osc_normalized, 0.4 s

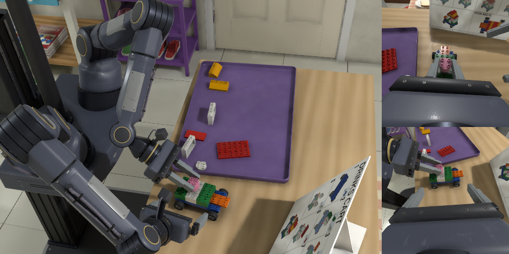R 449 -308 120, 15 81 -57, 98 -19 0, 110. L 446 -189 85, 83 -15 -53, -18 -98 0, 30. Base. Camera 691 -958 1093, -21 68 -71, 97 22 -7

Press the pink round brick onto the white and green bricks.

[0.000, 0.000, 0.000, 0.000, 0.000, 0.000, -1.00, 0.016, 0.002, -0.038, -0.011, -0.027, 0.001, 0.99, 0.000, 0.000, 0.000]
